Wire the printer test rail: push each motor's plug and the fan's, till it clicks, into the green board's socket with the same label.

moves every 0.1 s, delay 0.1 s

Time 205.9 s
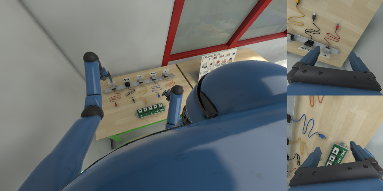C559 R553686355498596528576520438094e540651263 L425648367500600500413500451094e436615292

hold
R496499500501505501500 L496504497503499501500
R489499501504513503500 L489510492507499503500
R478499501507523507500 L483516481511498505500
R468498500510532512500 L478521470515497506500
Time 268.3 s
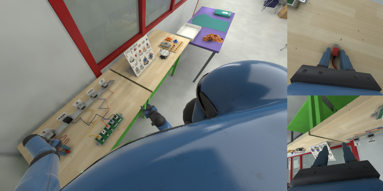C559 R502682336460557572413500452046e573636231 L353714253549584475455500411032e391629242

hold
hold
hold
hold
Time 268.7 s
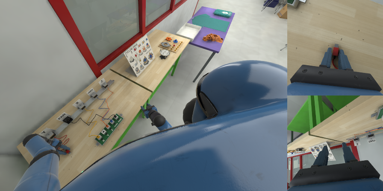C559 R502682336460557572413500452046e573636231 L353714253549583475455500410018e391629242

hold
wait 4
L500499499
hold
hold
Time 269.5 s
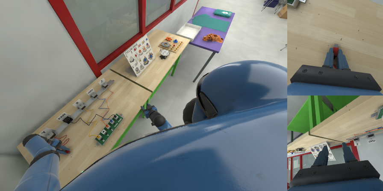C559 R502682336460557572413500452046e573636231 L353714253549584475455500410016e391629242

hold
L501496501502500503500
L503491502505501507500
L507488502506501510500
L509484503507500512500
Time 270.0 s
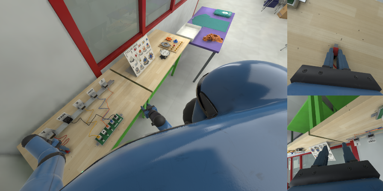C559 R502682336460557572413500452046e573636231 L354712254544587478455501411016e399635239

L509482504508501513500
L510479505508501515500
L513474506509501517500
L517469508510501518500
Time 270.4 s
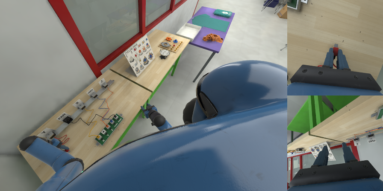C559 R502682336460557572413500452046e573636231 L357704256525596488454501411016e417646232

L523465512511501518500
L529466516511501517500
L534473519510501517500
L538482522510501516500
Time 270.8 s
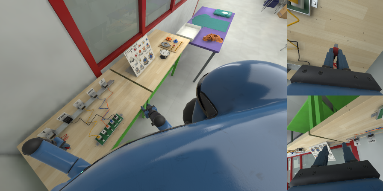C559 R502682336460557572412500452046e573636231 L367689261497600504452502413016e438651224

L541490525510501516500
L543495525509501515500
L543497524509501515500
L542498524510501515500
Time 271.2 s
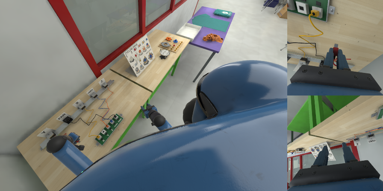C559 R502682336460557572412500452046e573636231 L385684271473595517450501413016e458651210

L540498523509501514500
L538499522508502512500
L537500521508502512500
L536501521508501512500
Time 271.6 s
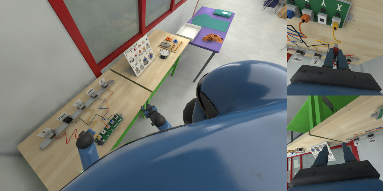C559 R502682336460557572413500452046e572636231 L402683281454584529449501414016e458646191

L530508517508501512500
L522517512508501512500
L514523506507501512500
L507526501507501512500
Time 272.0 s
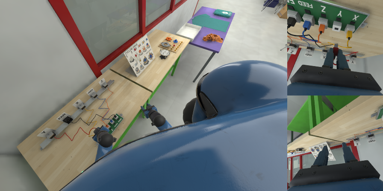C559 R502682336460557572413500452046e573636231 L416687288439570538447501415016e444645186

L503523498506501510500
L502518498504501507500
L502510499502501504500
L501503500
